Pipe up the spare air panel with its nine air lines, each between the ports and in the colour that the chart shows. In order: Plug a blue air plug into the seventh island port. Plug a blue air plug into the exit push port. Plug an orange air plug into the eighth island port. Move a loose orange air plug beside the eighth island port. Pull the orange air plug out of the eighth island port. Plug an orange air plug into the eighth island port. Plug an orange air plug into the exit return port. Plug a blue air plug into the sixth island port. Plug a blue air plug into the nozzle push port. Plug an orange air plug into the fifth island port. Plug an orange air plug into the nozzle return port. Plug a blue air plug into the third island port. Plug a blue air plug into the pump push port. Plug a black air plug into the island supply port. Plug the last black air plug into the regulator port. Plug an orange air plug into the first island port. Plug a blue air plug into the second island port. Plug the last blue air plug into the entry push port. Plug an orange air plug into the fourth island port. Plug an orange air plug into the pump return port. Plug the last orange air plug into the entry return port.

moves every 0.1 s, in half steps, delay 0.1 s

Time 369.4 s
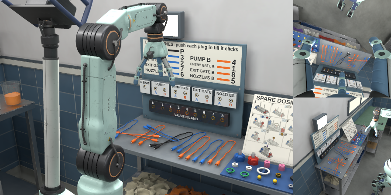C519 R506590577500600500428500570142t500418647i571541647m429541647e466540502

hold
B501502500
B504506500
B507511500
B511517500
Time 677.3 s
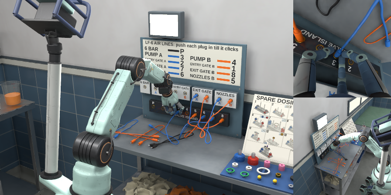C519 R533673708529585543417500556016t500468646i506503646m492504647e480585609

R448444459500496500500
R430464469500478500500
R424494486500460500500
R430512503502450502500
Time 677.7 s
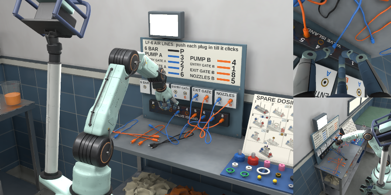C519 R521665701524585547411500546016t500468646i506503646m492504647e474575600

R435516515502448504500
R442528524502448504500
R447542532500448502500
R452558539502448502500
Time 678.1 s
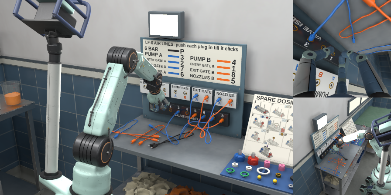C519 R507670705504584553401498510016t500468646i506503646m492504647e474578603

R456572541502452504500
R466580538503460506500
R477580534505470506500
R490560521504482504500
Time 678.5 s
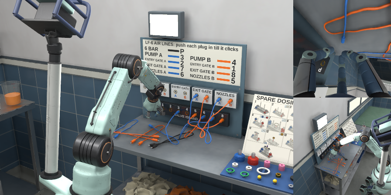C519 R498685713484583553403496478016t500468646i506503646m492504647e479590614

R497536508
R500516500500500500500
hold
hold
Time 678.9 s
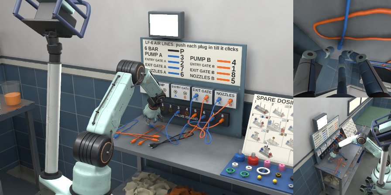C519 R497692715481583553404495473016t500468646i506503646m492504647e480593616

R502510500
R502520500500502500500
R502522502
R502520502
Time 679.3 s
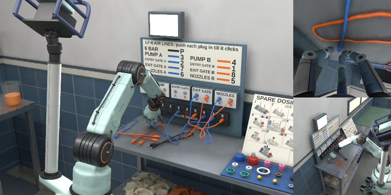C519 R497695716481583553404495474016t500468646i506503646m492504647e481595617

R502522500
R502522500
R502514500
R500512500498500502500t500498501
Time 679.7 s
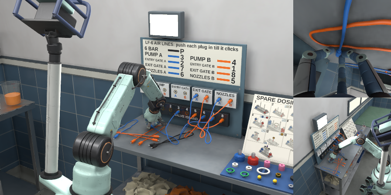C519 R498698716482582554404496474015t500469646i506504645m492504647e481596618

Ri499499500
Rt500497502
R498512498t500503501i498498501m505498499
R498514498
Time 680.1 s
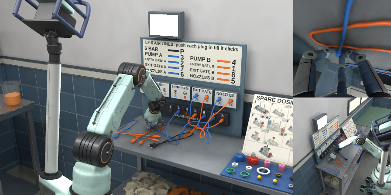C519 R498698716482582554404496474014t500470646i505503646m492504647e481596618

Rt500504500
Rt500505500
hold
Rt500505500
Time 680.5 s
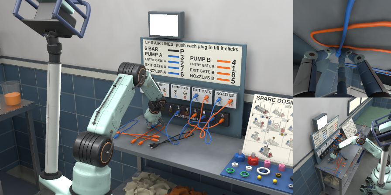C519 R498698716482582554404496474011t500472647i504502647m492503648e481596618

Rt500505500
Rt500505500
Rt500506500
Rt500513495i484491489m519490487
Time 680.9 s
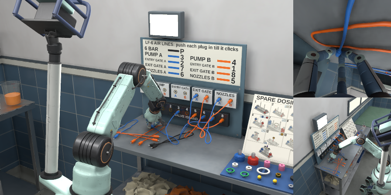C519 R498697716482582554404496474010t500474647i505502647m492503648e481596618

Rt500526487i470483473m533482471
Rt500534479i462478457m541478455
Rt500532480
hold
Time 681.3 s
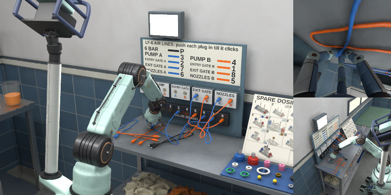C519 R498698716482582554404496474005t500479645i503502646m494502647e481596618

Rt500530482
hold
R496508500
R498490500498500500500
R500468500500502498500
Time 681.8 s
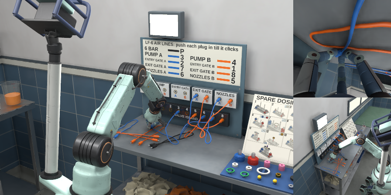C519 R498698716481582553404495474004t500479644i503502646m494502647e481596618

R498440496498508498500t500527484i465479462m539480460
R489426489494514497500t500522489i470482471m534482469
R478418478491520495500t500521490i471483474m532483472
R470420465494524497500t500524488i468481469m536482467
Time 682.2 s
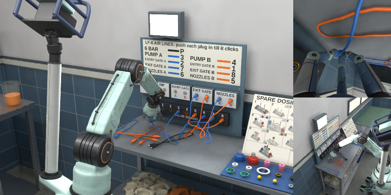C519 R496685714487584552402497481005t500479644i503502646m493502647e476586612

R461422456498526496500t500523488i470482471m534482469
R459428452498526496500t500526486i467480466m537481464
R466432463498526498500t500529483i464479461m539479459
R476432478500530500500t500530482i463478458m541479456
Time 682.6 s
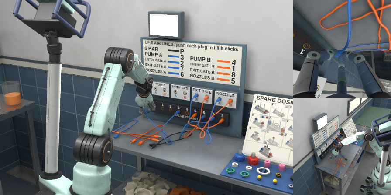C519 R490671705498586552400499498005t500479645i503502646m494502647e469575601

R485432495500534500500
R495434509502538500500t500527484i466480463m538480461
R502438518502542500500t500526485i466480464m538480462
R507442529504544498500t500522488i470482471m534482469
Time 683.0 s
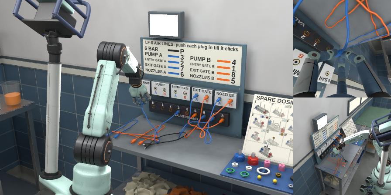C519 R487654704514585551404500526004t500479645i503502646m494502647e463569594

R523456552506538497500t500521490i471483474m532483472
R542472572506530497500
R548488577504518498500t500523488i470482471m534482469
R546496572504508498500t500526486i467480466m537481464
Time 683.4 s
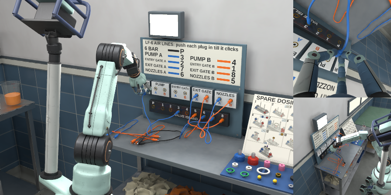C519 R494646716528583548413500550005t500479645i503502646m493502647e463576605

R531502551t500529482i464479460m540479458
R519506528t500530482i463478458m541479456
R509504511
hold
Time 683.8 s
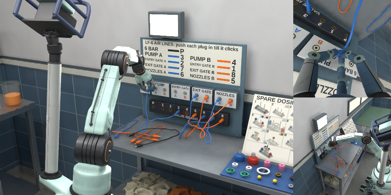C519 R499646725529583548414500552004t500479644i503502646m494502647e465581611

hold
hold
hold
hold
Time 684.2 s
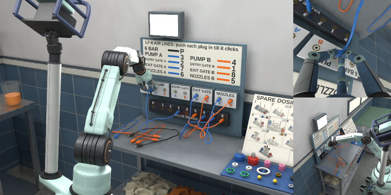C519 R500646725529582549414500552004t500479644i503502646m494502647e465582611

hold
hold
hold
hold
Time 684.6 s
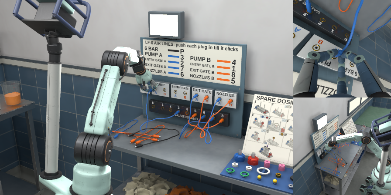C519 R500646725529582549414500552004t500479644i503502646m494502647e465582611

hold
hold
hold
hold
hold
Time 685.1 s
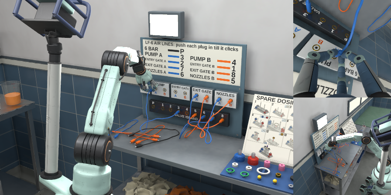C519 R500646725529582549414500552004t500479644i503502646m494502647e465581611

R504502504496500502500
R509502507494498503500
R509500511496498502500
R507498511t500527484i465479462m539480460
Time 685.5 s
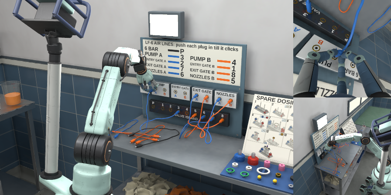C519 R501646727528584547414500551004t500479644i503502646m494502647e466584614

R505500512t500522489i470482471m534482469
R505502510t500521490i471483474m532483472
R507500511t500522488i470482470m534483469
R507502511t500526486i467480466m537481464
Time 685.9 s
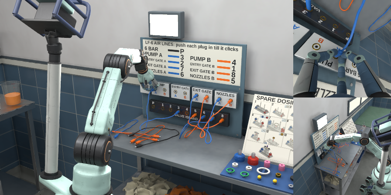C519 R502646728527584547414500551005t500479645i503502646m494501647e466586616

R507502509t500529483i464479460m539479459
Rt500530482i463478458m540479456
hold
hold
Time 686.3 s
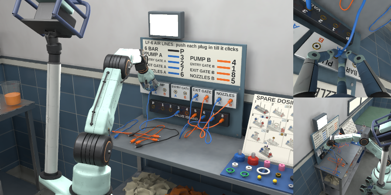C519 R502646729527584546414500551004t500479644i503502646m494502647e466587616

hold
hold
hold
R507504509
R507504513
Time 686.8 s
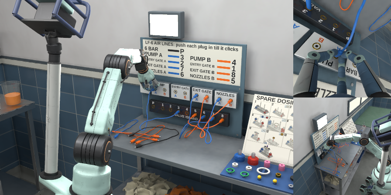C519 R502646729527584546414500551004t500480644i503502646m494502647e467587616

R509504513
R510504515
hold
hold
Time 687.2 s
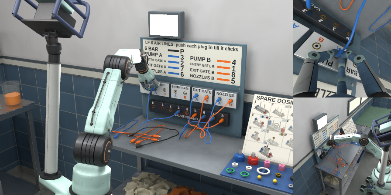C519 R503646729527584546414500551004t500480644i504502646m495501647e467588617

hold
R510504515
hold
R509506513
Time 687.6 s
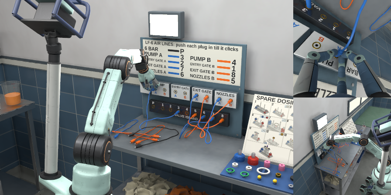C519 R503646730527584546414500551004t500480644i504502646m495501647e467588617

hold
hold
R505504506
R500502500
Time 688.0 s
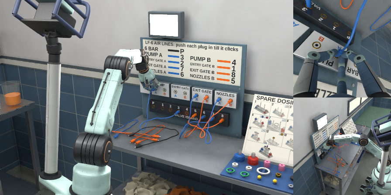C519 R503646730527584546414500551004t500480644i504502646m495502647e467588617

R498502498
R498502496
R498502496t500527485i465479463m537480462
Rt500529482i463478458m540479456
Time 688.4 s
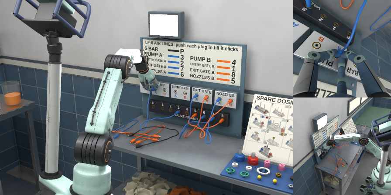C519 R503646730528584547414500551004t500480644i503502646m494501647e467587616

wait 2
Rt500495499i492495493m511496493
Rt500481499i502501499m499503499
Ri502501499
R500500496t500484500m500503500
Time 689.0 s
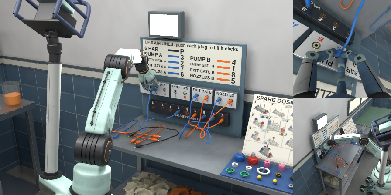C519 R503646730527584547414500551009t500474644i504502646m493501647e467587616

Rt500500502
Rt500506503
Rt500508502
hold
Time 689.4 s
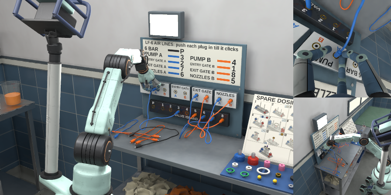C519 R502646729527584547414500551018t500465646i506504646m492504647e466586616

hold
hold
hold
Rt500500501
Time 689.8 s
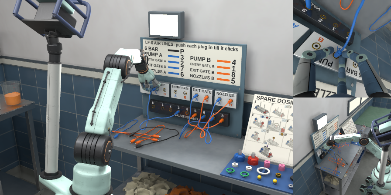C519 R502646729527584547414500551016t500468646i506504646m492504647e466586616

hold
Rt500493500
hold
Rt500494500
